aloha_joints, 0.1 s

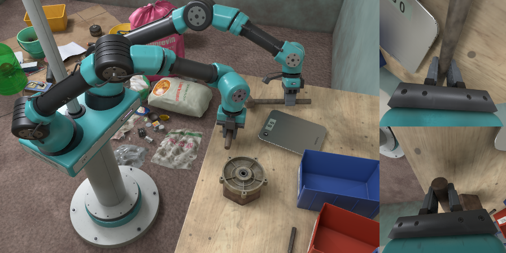R joints -35 56 76 -27 64 122, 667 102 75, 5 -12 -99, 95 31 1, 24. L joints 11 51 57 6 59 11, 790 393 36, 24 -38 -90, -39 81 -44, 21. Camera 965 -640 1016, -35 56 -75, 86 50 -3
[0.184, 0.890, 1.003, 0.105, 1.026, 0.194, 0.22, -0.608, 0.981, 1.333, -0.463, 1.118, 2.124, 0.26]

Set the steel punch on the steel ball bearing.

[0.228, 0.871, 0.995, 0.295, 1.041, 0.036, 0.00, -0.608, 0.981, 1.333, -0.465, 1.120, 2.126, 0.00]
